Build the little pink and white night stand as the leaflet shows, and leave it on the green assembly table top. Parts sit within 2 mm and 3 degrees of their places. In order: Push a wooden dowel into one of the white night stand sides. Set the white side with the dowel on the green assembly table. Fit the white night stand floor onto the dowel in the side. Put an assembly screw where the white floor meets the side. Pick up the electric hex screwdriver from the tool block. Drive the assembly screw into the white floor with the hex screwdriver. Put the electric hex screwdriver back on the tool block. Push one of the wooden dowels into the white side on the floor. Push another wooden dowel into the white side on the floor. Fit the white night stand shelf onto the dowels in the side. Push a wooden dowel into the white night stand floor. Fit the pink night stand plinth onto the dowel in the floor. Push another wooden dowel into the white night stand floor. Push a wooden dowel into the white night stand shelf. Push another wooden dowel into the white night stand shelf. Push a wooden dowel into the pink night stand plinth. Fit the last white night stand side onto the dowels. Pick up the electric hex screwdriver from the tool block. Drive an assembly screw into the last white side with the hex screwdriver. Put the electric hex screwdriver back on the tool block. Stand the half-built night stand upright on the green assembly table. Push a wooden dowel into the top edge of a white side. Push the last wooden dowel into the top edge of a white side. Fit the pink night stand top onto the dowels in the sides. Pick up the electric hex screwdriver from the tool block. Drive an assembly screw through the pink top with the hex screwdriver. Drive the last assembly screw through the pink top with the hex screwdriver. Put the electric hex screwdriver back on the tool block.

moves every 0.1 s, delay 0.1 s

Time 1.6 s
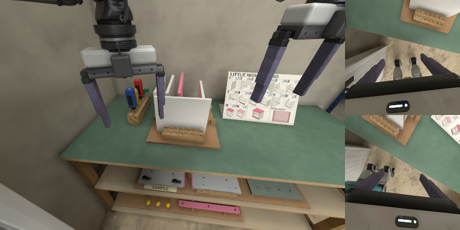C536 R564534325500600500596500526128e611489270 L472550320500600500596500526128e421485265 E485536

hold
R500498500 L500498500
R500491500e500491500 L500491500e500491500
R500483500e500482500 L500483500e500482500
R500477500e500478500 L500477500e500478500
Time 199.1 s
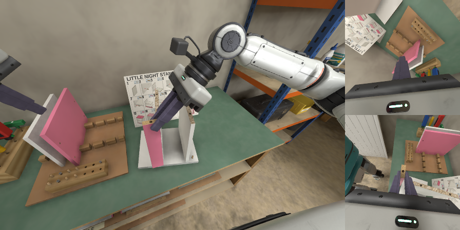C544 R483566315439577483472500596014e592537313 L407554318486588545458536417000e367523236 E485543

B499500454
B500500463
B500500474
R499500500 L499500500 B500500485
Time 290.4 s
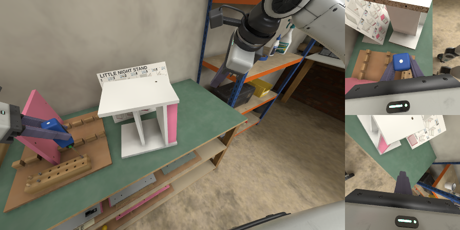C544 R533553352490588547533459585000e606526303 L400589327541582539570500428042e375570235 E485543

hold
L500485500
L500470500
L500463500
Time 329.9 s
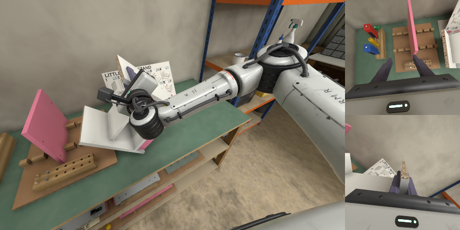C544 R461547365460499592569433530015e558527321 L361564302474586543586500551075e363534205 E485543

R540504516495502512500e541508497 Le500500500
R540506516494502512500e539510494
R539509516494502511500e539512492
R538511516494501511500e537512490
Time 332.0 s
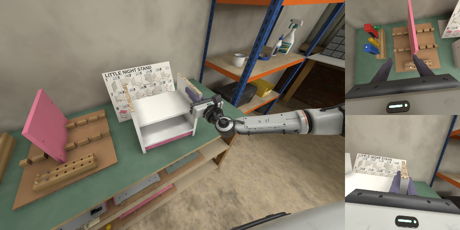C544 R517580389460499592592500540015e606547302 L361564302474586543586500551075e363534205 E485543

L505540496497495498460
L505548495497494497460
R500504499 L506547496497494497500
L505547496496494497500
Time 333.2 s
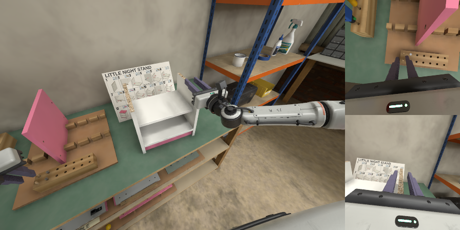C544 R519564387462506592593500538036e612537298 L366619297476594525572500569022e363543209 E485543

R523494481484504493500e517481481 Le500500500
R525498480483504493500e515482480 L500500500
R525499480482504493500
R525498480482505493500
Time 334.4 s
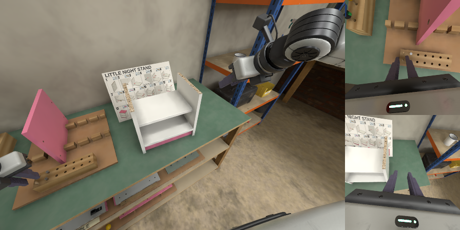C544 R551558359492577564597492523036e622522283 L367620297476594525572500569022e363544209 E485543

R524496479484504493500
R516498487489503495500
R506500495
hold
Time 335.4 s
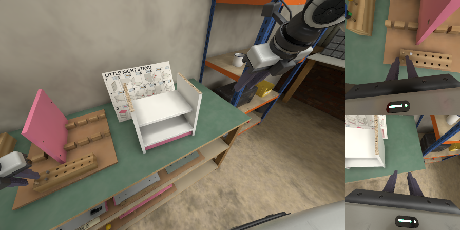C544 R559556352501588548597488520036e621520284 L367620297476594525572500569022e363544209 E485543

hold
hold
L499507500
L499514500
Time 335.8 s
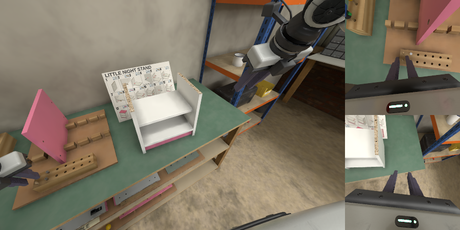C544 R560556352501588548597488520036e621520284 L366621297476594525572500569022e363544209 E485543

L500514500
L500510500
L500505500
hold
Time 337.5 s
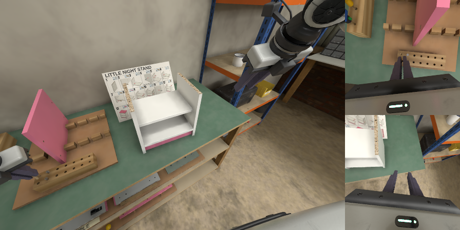C544 R560557352501588548597488520036e621520284 L374612305478594525576500565006e363545215 E485543

L533473535500508500500
L534474536500508500500
L535474536500508500500e510500544
L535474536501508500500e513497544
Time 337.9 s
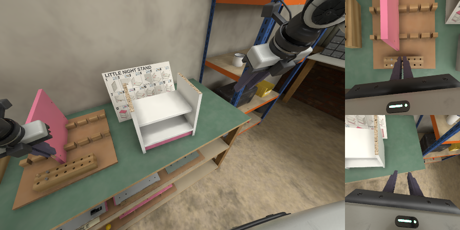C544 R560557352501588548597488520036e621520284 L387602319481594527582500557006e367548234 E485543

R500500500 L534473536501508500500
L534474535501508500500
L535474536501508500500
L535474536500508500500
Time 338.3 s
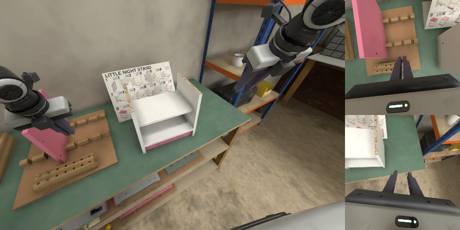C544 R560557352501588548597488520036e621520284 L404588337485594530589500545006e375547253 E485543

L535473536500508500500
L535473536501508500500
L534474535501508500500
L534474535501508500500
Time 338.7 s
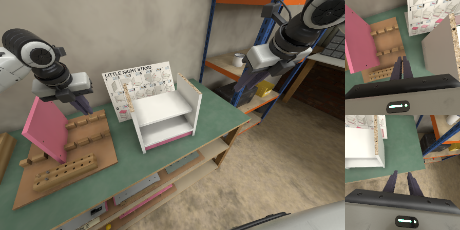C544 R560557352501588548597488520036e621520284 L418578350488594531594500535006e388541270 E485543

L535473536501508500500e535477529
L535473536501508500500
L534473536501508500500
L534474536501508501500
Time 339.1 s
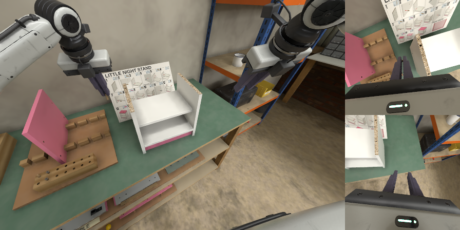C544 R560557352501588548597488520036e621520284 L435565368493594532598500522006e406530282 E485543

L533476534502508501500
L525490526502506500500
L515503516501503500500
L506507509
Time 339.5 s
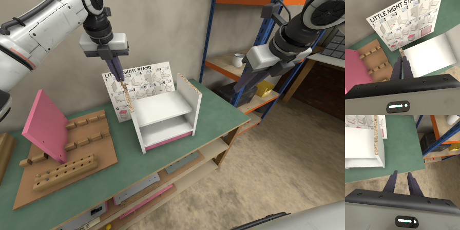C544 R560557352501588548597488520036e621520284 L444562377495594533599501515006e424523288 E485543

L502503504501501500500
L500501501
hold
hold
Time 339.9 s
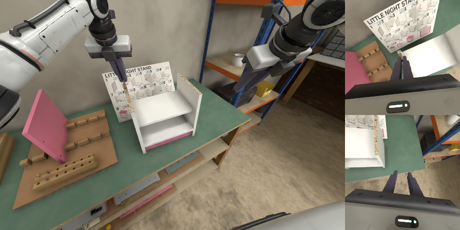C544 R560557352501588548597488520036e621520284 L445563378495594534599500514006e425524288 E485543

hold
L499504500
L498508501499500499500
L498509501
L500508501
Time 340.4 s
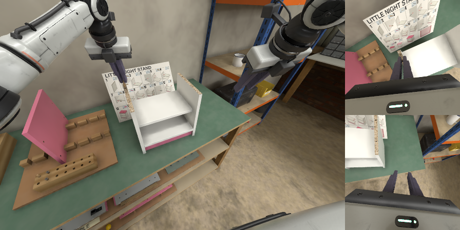C544 R560557352501588548597488520036e621520284 L444565378496594533599500514006e425525288 E485543

L500509500
L500510500
L500512500
L500515500
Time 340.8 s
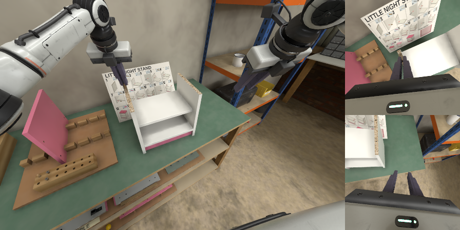C543 R560557352501588548597488520036e621520284 L444568379496594534599500514006e423527288 E485543

L500514500
hold
hold
L500506500
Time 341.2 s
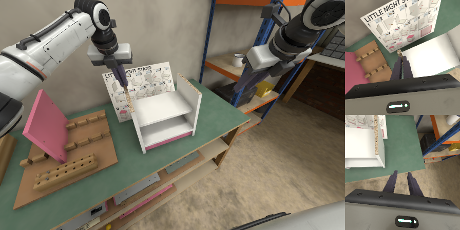C543 R560557352501587548597488520036e621520284 L444568379495594535599500514006e422528288 E485543

L500502500498500499510
L500501500
hold
hold
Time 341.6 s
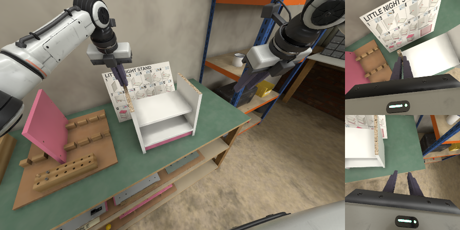C544 R560557352501588548597488520036e621520284 L444568378496594533599499514016e423527288 E485543

hold
hold
L500498500
L500492500
L500487500
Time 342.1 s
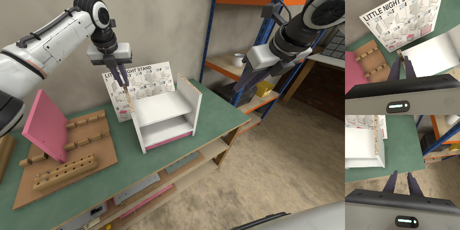C544 R560557352501588548597488520036e621520284 L444568378496594533599499514016e424526288 E485543

L500490500
L500496500
hold
L500500500500500501484
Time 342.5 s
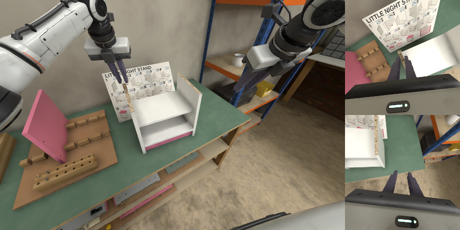C544 R560557352501588548597488520036e621520284 L444564378496594533599499514016e425525288 E485543

hold
hold
hold
hold
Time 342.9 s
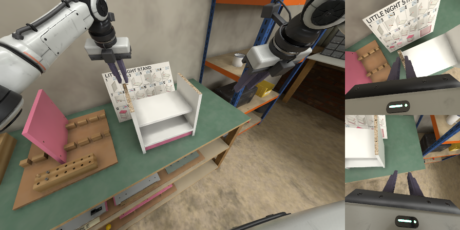C544 R560557352501588548597488520036e621520284 L444564378495594533599500514005e425524288 E485543

hold
L500501500
L500507500
L500513500
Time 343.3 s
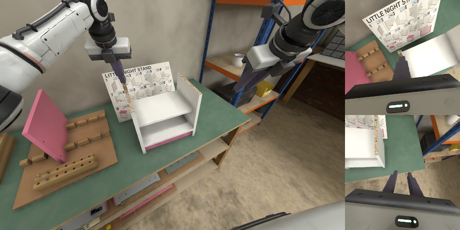C544 R560557352501588548597488520036e621520284 L444566378495594533599500514000e424525288 E485543

L500516501
L500520501
L500527501e493511498
L500531501e493512498
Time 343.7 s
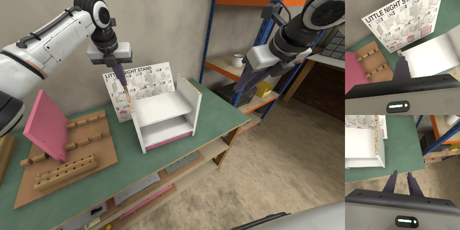C543 R560557352501587549597488520036e621520285 L444568379495593536599500514000e422528289 E485543

L499535501e497518500
L499539501e497519499
L499538501
hold
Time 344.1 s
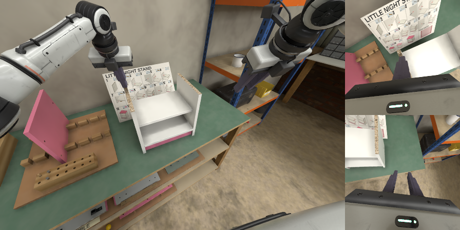C543 R560557352501587549597488520036e621520286 L444569380495593538599500514000e420529289 E485543

hold
L500518501
L498502499495499499522
L492492493497498499500
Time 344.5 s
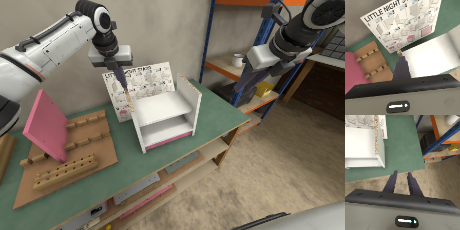C544 R560557352501588548597488520036e621520284 L444569378495594534599500514000e422527288 E485543

L484486484499497499500
L475493473500495499500
L469509467500493500500
L466517465499492500500
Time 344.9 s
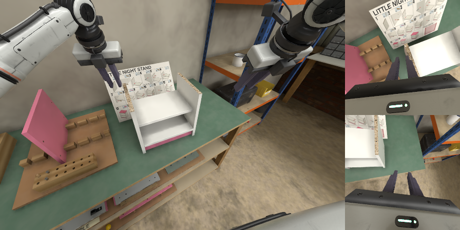C544 R560556352501588548597488520036e621520284 L434567368493594534598499522022e407531282 E485543

L466517463499493500500
L466517463499493500500e459513472
Re500496499 L465517463499493500500e462512471
L465518464499492500500
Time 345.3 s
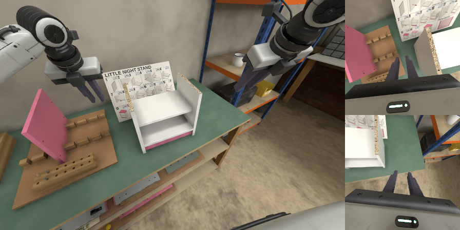C544 R560557352501588548597488520036e621519284 L417575350489594533594500533022e388538270 E485543

L466519464499492500500
L466520465499492500500
L465520467499493500500
L465523468499493500500
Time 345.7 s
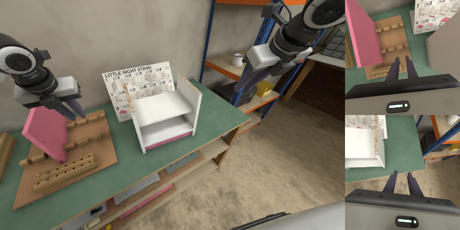C544 R560557352501588548597488520036e621519284 L404583336485594531590500543022e376544255 E485543

L466525469499492500500
L466525471500492500500
L465526472500492500500e485502463
L465528473499492500500e487500463
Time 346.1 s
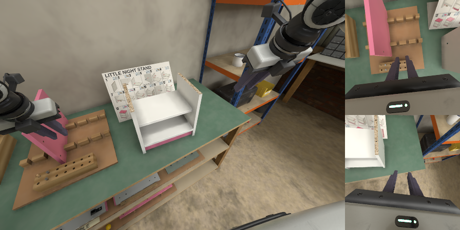C544 R560557352501588548597488520036e621519284 L388594323482594529585500553022e368547238 E485543

L466530474499492500500
L466530474500492500500
L466530474500492500500
L466530474500493500500
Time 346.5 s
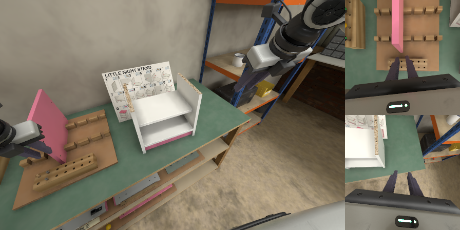C544 R560557352501588548597488520036e621519284 L371609310478594526577500564022e364547223 E485543

L468529476500493500500
L477526483500495500500
L488522491500497501500
L495514497
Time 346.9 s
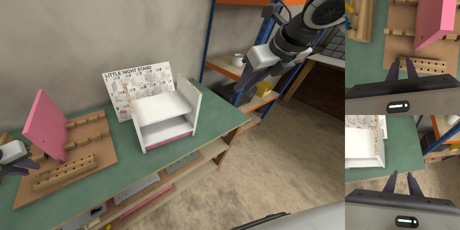C544 R560557352501588548597488520036e622519284 L363619304476594525572500569022e364547214 E485543

hold
L500501500
hold
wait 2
L500508500500500499500
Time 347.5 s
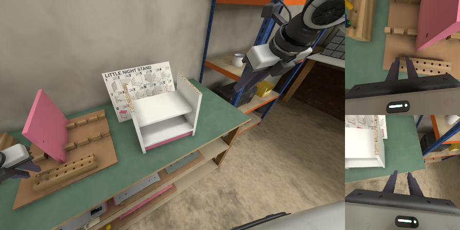C544 R560557352501588548597488520036e621519284 L363620304476594525572500569022e364547214 E485543

L500515500
L500515500
L500510500500499500500
hold
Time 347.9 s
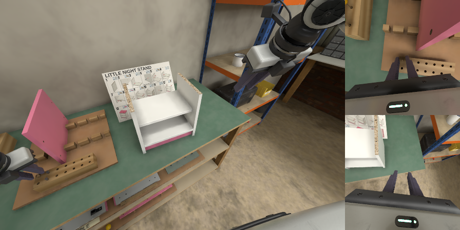C544 R560557352501588548597488520036e621519284 L363626304476594524572500570022e364549215 E485543

L500501500
hold
L500500500500500500478
hold
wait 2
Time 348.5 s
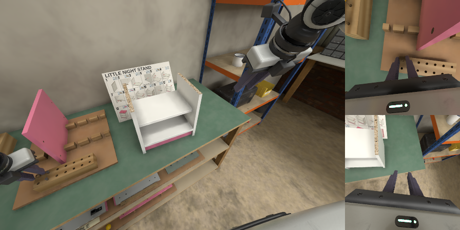C544 R560557352501588548597488520036e621519284 L363626304476594524572500570007e364549215 E485543

hold
hold
L500492500
L500479501
L507469504500502500500
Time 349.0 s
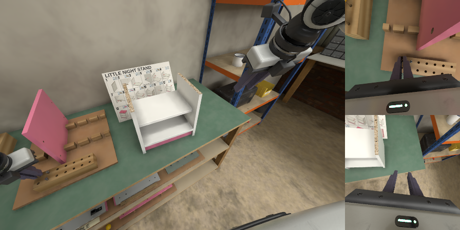C544 R560557352501588548597488520036e621519284 L363624304476594525572500570006e364548215 E485543

L520465511500504500500
L530465517499505500500e501498521
L535465521499505500500
L536465522500506500500
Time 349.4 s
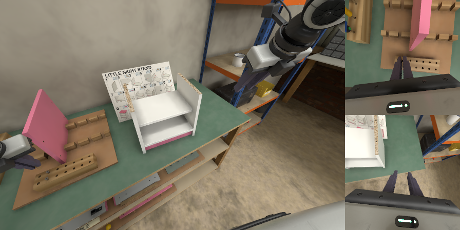C544 R560557352501588548597488520036e621519284 L374607311478594526576500565006e364547222 E485543

L537466521500506500500
L537466521500506500500
L537465521500506500500
L536465521500506500500
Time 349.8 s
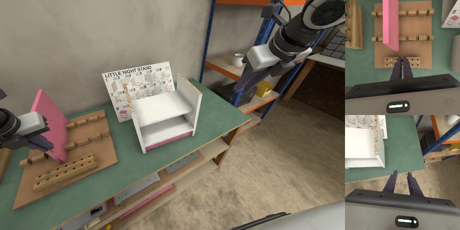C544 R560557352501588548597488520036e621519284 L389593319480594528581500558006e368547238 E485543

L536466521500506500500
L537466522500506500500e516485537
L537465521500506500500e518478536
L537465521501506500500e517469530
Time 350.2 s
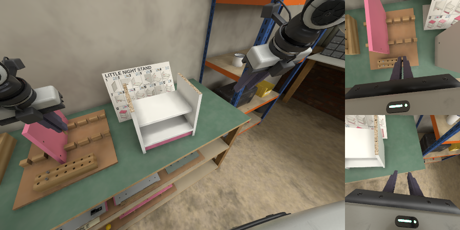C544 R560557352501588548597488520036e621519284 L405578328482594529586501551006e375540255 E485543

Re501498499 L537465521501506499500e519464527
L536465521501507499500e522462525
L536466521500507500500e525467524
L528473516500505500500e522476519
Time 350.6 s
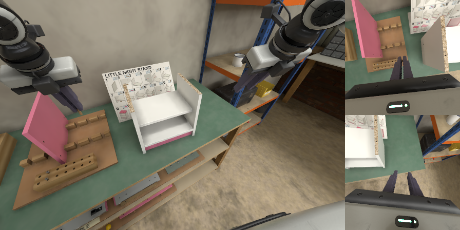C544 R560557352501588548597488520036e621519284 L421562337485594531591500542006e385524266 E485543

L514488508e510487507
L502498502e501497500
hold
hold
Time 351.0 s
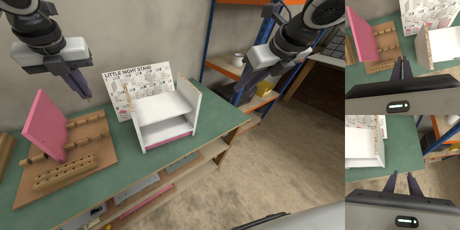C544 R560557352501588548597488520036e622519284 L426557340487594531592500539006e388521268 E485543

hold
B500500499
B503500492
B507500479
